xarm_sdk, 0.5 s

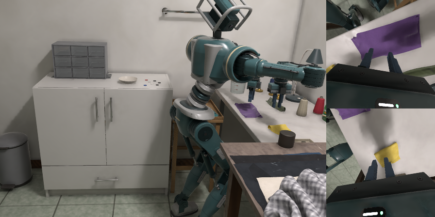R 304 -220 891, 1 -1 -100, 95 -30 1, 20. L 326 21 847, 0 0 -100, 77 64 0, 41. Base. Camera -842 -1400 1416, 36 87 -35, 93 -37 4
right.set_servo_cartesian([304.0, -220.5, 891.2, 179.5, 0.2, 72.7])
right.set_gripper_position(158)
left.set_servo_cartesian([325.9, 21.4, 846.9, -179.9, -0.1, 129.6])
left.set_gripper_position(318)
base.move(0.0, 0.0, 0.0)

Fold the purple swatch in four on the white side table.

left.set_servo_cartesian([307.2, -23.0, 819.2, -180.7, -0.1, 145.0])
base.move(-0.1, 0.0, 0.0)
